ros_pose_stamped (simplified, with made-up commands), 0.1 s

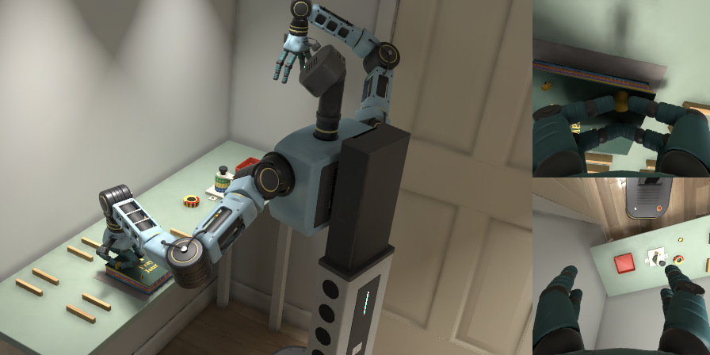R 406 -269 415, 0 0 -100, 0 100 0, 112, tips 19 -66 131, 19 66 131, -19 66 131, -19 -66 131. L 342 457 29, 4 -8 -100, 91 42 0, 10, tips 19 13 107, 19 -13 107, -19 -4 107, -19 4 107. Base. Camera -856 1266 1104, 58 -66 -48, -72 -69 8
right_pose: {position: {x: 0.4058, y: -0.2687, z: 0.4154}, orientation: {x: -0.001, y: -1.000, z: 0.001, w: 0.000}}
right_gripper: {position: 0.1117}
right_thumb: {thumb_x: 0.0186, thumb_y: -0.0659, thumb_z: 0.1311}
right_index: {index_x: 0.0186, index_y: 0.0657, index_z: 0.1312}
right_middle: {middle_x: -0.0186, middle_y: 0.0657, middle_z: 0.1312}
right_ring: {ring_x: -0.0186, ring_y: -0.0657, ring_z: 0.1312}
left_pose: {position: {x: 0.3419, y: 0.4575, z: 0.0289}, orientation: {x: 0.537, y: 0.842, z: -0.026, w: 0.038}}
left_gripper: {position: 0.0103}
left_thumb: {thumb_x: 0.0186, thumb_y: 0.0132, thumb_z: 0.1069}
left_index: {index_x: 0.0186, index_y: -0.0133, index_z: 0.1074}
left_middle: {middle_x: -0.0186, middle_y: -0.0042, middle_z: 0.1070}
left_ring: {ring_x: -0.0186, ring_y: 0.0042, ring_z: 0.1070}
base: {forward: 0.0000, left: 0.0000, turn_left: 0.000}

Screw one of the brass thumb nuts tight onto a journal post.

right_pose: {position: {x: 0.4058, y: -0.2688, z: 0.4154}, orientation: {x: -0.001, y: -1.000, z: 0.001, w: 0.001}}
right_thumb: {thumb_x: 0.0186, thumb_y: -0.0658, thumb_z: 0.1312}
left_pose: {position: {x: 0.3406, y: 0.4562, z: 0.0281}, orientation: {x: 0.566, y: 0.823, z: -0.028, w: 0.037}}
left_gripper: {position: 0.0000}
left_thumb: {thumb_x: 0.0186, thumb_y: 0.0024, thumb_z: 0.0992}
left_index: {index_x: 0.0186, index_y: 0.0027, index_z: 0.0943}
left_middle: {middle_x: -0.0186, middle_y: 0.0110, middle_z: 0.0926}
left_ring: {ring_x: -0.0186, ring_y: -0.0121, ring_z: 0.0924}
base: {forward: 0.0001, left: 0.0000, turn_left: 0.000}
